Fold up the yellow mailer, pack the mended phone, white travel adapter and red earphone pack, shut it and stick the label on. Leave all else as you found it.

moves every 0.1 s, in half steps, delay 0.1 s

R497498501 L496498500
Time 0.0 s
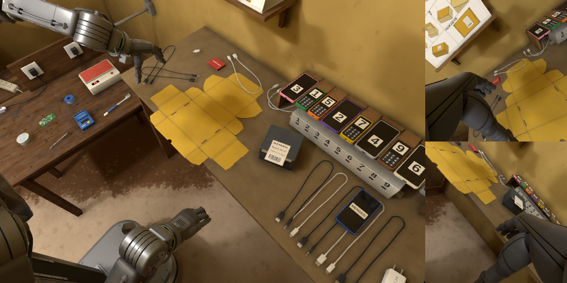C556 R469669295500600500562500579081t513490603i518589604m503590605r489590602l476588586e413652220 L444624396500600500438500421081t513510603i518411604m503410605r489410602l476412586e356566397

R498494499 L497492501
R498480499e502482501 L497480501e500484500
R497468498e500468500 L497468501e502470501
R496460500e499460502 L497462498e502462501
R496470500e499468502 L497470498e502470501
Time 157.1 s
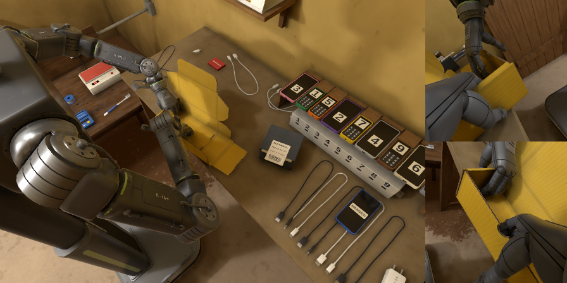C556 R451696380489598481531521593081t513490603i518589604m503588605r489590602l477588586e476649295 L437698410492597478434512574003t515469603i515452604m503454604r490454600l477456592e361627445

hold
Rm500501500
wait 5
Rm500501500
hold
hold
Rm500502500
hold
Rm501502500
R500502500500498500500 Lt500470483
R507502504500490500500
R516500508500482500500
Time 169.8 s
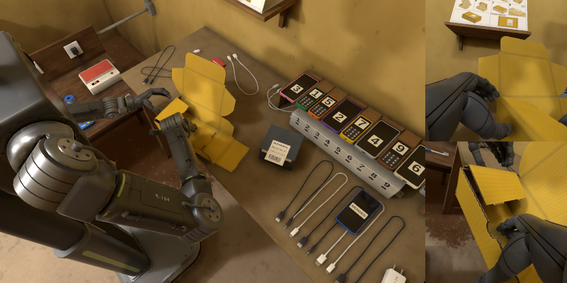C556 R456697383495599486514514598081t513493603i518589604m503590605r489590602l477588586e479647295 L437685418585549482458542420047t512490604i518431605m503431605r490430602l477428592e325655383

L507514511454482506500
L514514512454496506500
Rt500501500m501499503 L518516513455508504500t504499501
L523516514456520502500
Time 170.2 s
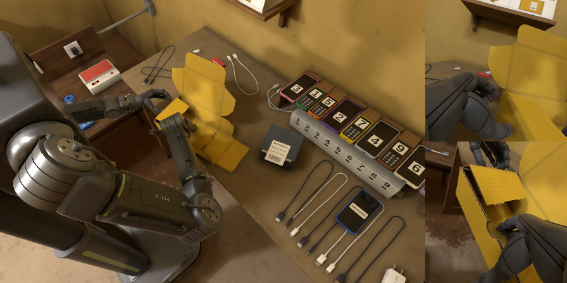C556 R456697382495599486514514598081t513493603i518589604m503591604r489590602l477588586e479647295 L437687420585546474462517409048t511491604i518431605m503431605r490430602l477428592e325655385

L520516514459522502500t505499501
Rm501498504 L517514511472516502500
L512508507t505497500
hold
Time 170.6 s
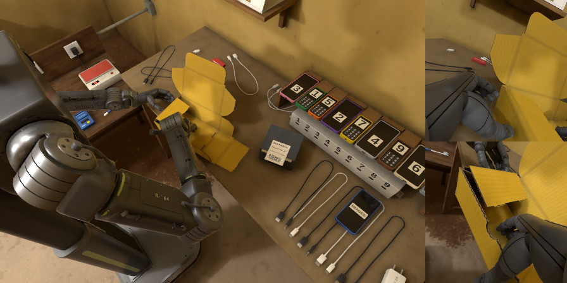C556 R456697383495599486515514598081t513494603i518589604m503590605r489590602l477588586e479647295 L439689421581541459454502411050t512494605i518431605m503431605r490430602l477428592e324651400

Lt504495500
hold
Lt504496500
Rt501500500 Lt504496500
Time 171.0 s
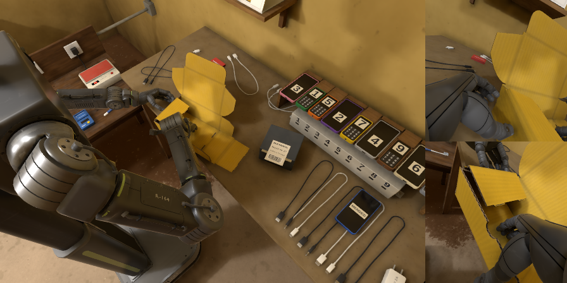C556 R456697383495599486514514598081t513494603i518589604m503590605r489590602l477588586e479647295 L439689421581541457453501412048t513492605i518431605m503431605r490430602l477428592e324650403

hold
hold
hold
Rt499500500
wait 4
Lt503496499
hold
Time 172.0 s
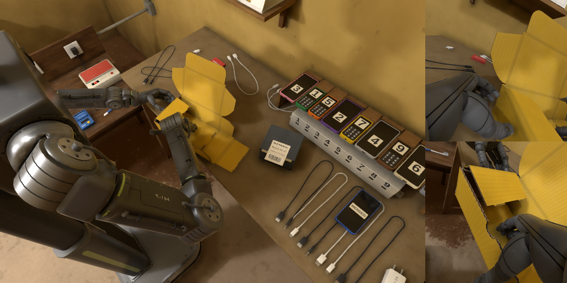C556 R456697383495599486514514598081t513493603i518589604m503590605r489590602l477588586e479647295 L439689421581541457453501412048t513491605i518431605m503431605r490430602l477428592e324650403

hold
Lt502498500
Lt502499500
Lt502500501
hold
Lt501500501
Rm501498503 Lt501501500
Lt501501500
hold
Lt501502500
hold
Rt499500500
Lt500503501
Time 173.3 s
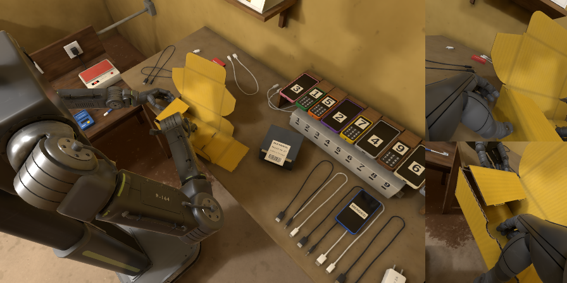C556 R456697383495599486514514598081t513493603i518589604m503590605r489590602l477588586e479647295 L439689421581541457453501412046t513489605i518431605m503431605r490430602l477428592e324650403

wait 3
Lt500504500
hold
hold
Lt500505499
hold
Lt499505499
hold
Rt500501500m500499502 Lt500504500
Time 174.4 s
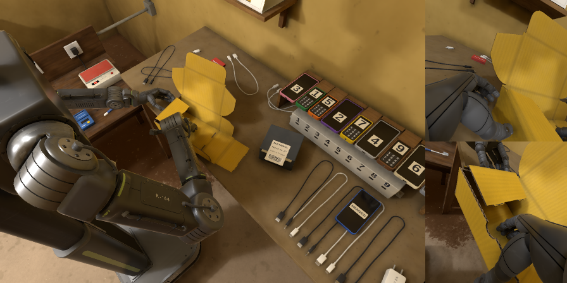C556 R456697383495599486514514598081t513493603i518589604m504590605r489590602l477588586e479647295 L439689421581541458453501412048t512491604i518431605m503431605r490430602l477428592e324650403

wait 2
Rm500498503 Lt501502501
hold
Rm500498504
hold
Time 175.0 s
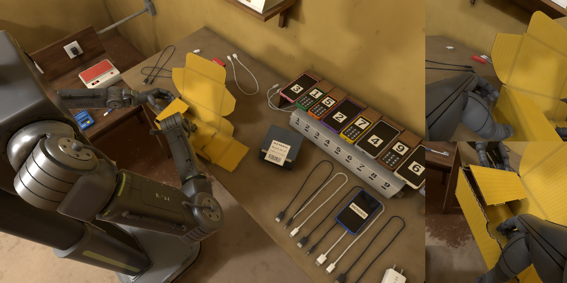C556 R456697383495599486514514598081t513493603i518589604m503590605r489590602l477588586e479647295 L439689421581541457453501412048t512492605i518431605m503431605r490430602l477428592e324650403

Lt501501500
hold
hold
Lt502501500
Rm501498504
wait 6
Lt502500500
hold
hold
R502524491 L517502517t503503500i500497500m500497500r500497500l500498500
R502518494 L527502533t503508500i500493500m500493500r500493500l501496499
R506516500 L535502542500504500500t503508500r500493500
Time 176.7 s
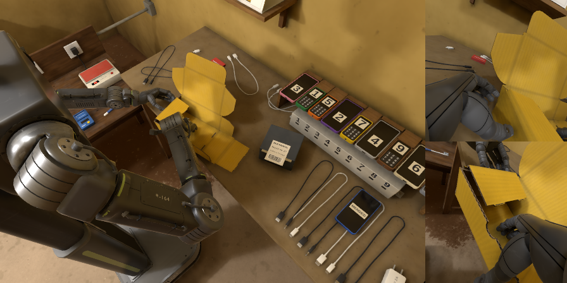C556 R456697382495599486514515598081t513494603i518589604m503590605r489590602l477588586e479647295 L439689422581541457453501412053t512495604i518429605m503429605r490429602l477427592e325650403

R509518505t500497501 L539502541500510500500t502505500l500497499
R508528506t500496500 L535502527500522500500
R503536505 L531502513500532500500i500499500
R502538501m499501501 L526504503500540500500t503496501
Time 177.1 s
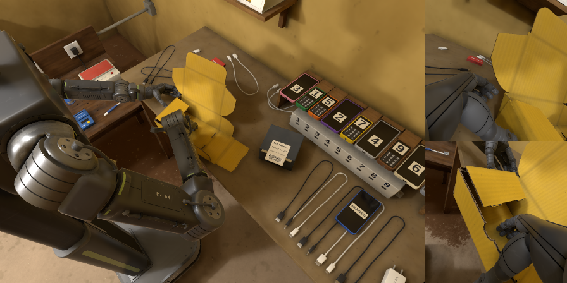C556 R457697384494599484514516598081t513488603i518589604m505587607r489590602l477588586e480647296 L444689427578540451447501415068t512504604i518424605m503424605r490423602l477423591e329648414

R501538498m499503501 L522506502499544502500t504494501
Rt499502500m499505500 L515506497499540502500t505493501
Rt499503500m499507501 L505506491500532503500t504491501
Rt500503500m499509501 L493504484t503491501
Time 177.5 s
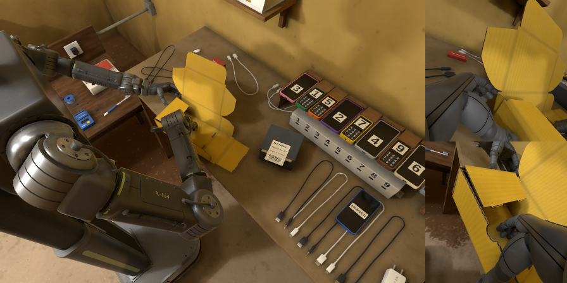C556 R457697385494599485514515598081t513489603i518589604m504583605r489590602l477588586e479647297 L446690426565540435429501430067t513504604i518423605m503424605r490423602l477423591e338636433

Rt500503501m499511502 L486500476t502491501
Rt500503501m499513501 L482500469
Rt500504501m499514501 L483498467
Rm499515501 L488500474i500503500
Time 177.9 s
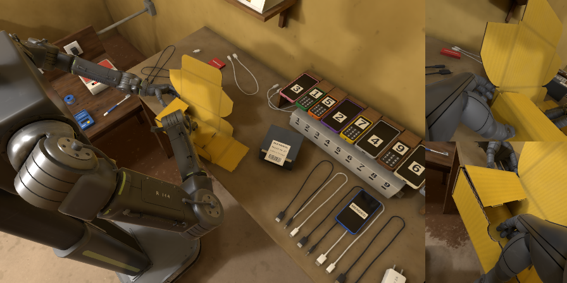C556 R457697385494599485514515598081t513492603i518589604m504583605r489590602l477588586e479647297 L443689422561541432425501434059t514494605i518421605m503424605r490423602l477423591e339633436

Rt500501500m499516500 Lt501501500
Lt501502500i500504501
Rm499517500 Lt501503500
Rt501500500 L508502494500498500500t501504500
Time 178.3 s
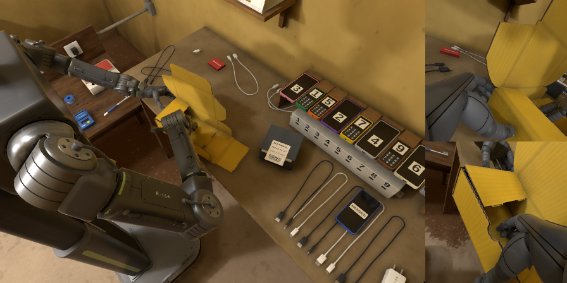C556 R457697384494599485514515598080t513494603i518589604m504584605r489590602l477588586e479647297 L442689420560541432425501434060t513495605i518422605m503423605r490423602l477423591e336633435

Rm499517500 L509502492500494500500i499504500
Rm498518499 Lt501503499
hold
Rm499519499
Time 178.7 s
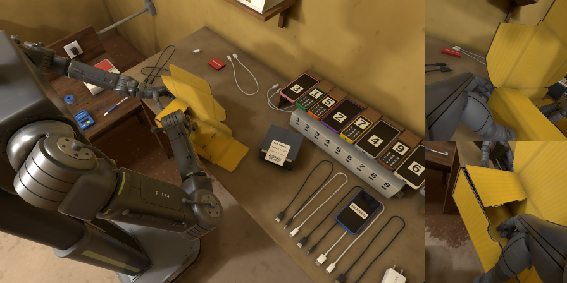C556 R457697385495599485514515598080t514494603i518589604m503584605r489590602l477588586e479647297 L442689420562541433426501432062t512497604i517423605m503423605r490423602l477423591e336634434

Lt502502500i500504500
Rm499519499
Rm499520498 Lt503501501m500501501
hold
Li500504501m500502501
Rm499521498 Lt504500500
Rt499500500 L507504495498490499500m500502500
L504502495498478499500t503499500i500503500m500500499r500502500
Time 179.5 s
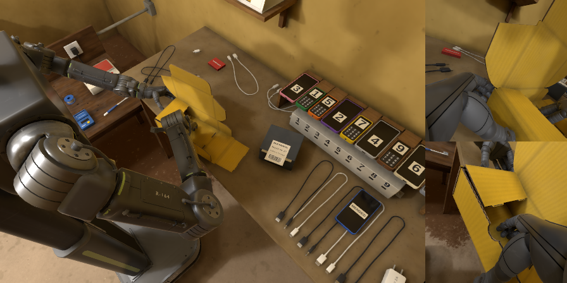C556 R457697384494599485514515598081t514494603i518589604m503584604r489590602l477588586e479647297 L442689420562541433427501432063t512499604i517423605m503423606r490423602l477423591e335634433

L501502496497468500500t502492501i500504500m500501499r500505500l500503501
Rm499522497 L500502494499462502500t502487501i500506500m500502499
L498502496500458500500t503490501i500504500m500502500
L498504496500456500500t504493501i500503500m500501500
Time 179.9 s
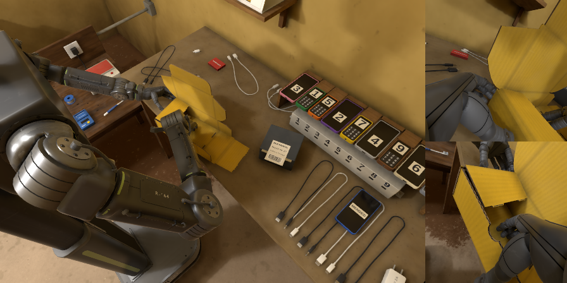C556 R456697384495599485514516598081t513493603i518589604m503584604r489590602l477588586e479647296 L441688420570540441435500424063t509499604i517423605m503423605r490427602l477425591e330640425

Rt500497500m500522497 L500506497500460500500t505495501
L504508498r500502500l500502500
R505532497t500497500m501522497 Lt506501501i500498500m500499500r500495500l500497499
Rm501521497 Lt508501501l500497499
